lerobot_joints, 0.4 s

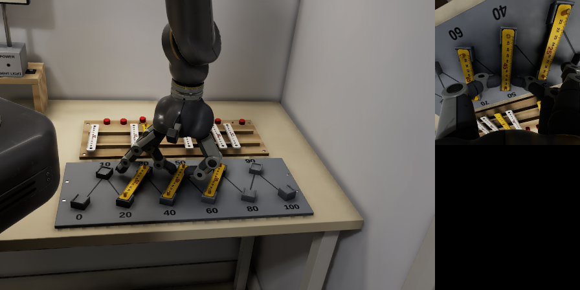R joints 11 43 4 120 -9 20 -113, 499 -43 16, -1 3 -100, -25 97 3, 16, tips 0 -23 158, 30 111 167, 0 16 160, -30 111 167. Torso joints 783. Camera -144 -406 520, 79 35 -50, 45 -89 10
{"j1.pos": 10.5, "j2.pos": 42.9, "j3.pos": 4.3, "j4.pos": 120.4, "j5.pos": -9.2, "j6.pos": 20.1, "j7.pos": -112.9, "grip.pos": 10, "thumb_x.pos": 0.0, "thumb_y.pos": -23.2, "thumb_z.pos": 157.8, "index_x.pos": 30.3, "index_y.pos": 111.1, "index_z.pos": 167.3, "middle_x.pos": 0.0, "middle_y.pos": 16.0, "middle_z.pos": 160.0, "ring_x.pos": -30.3, "ring_y.pos": 111.0, "ring_z.pos": 167.4, "t1.pos": 783.2}

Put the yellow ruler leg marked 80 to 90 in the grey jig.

{"j1.pos": 11.1, "j2.pos": 39.0, "j3.pos": 4.9, "j4.pos": 121.4, "j5.pos": -10.1, "j6.pos": 23.6, "j7.pos": -113.8, "grip.pos": 16, "thumb_x.pos": 0.0, "thumb_y.pos": -25.8, "thumb_z.pos": 157.7, "index_x.pos": 30.3, "index_y.pos": 123.8, "index_z.pos": 157.6, "middle_x.pos": 0.0, "middle_y.pos": 22.6, "middle_z.pos": 160.0, "ring_x.pos": -30.3, "ring_y.pos": 123.5, "ring_z.pos": 157.8, "t1.pos": 783.4}
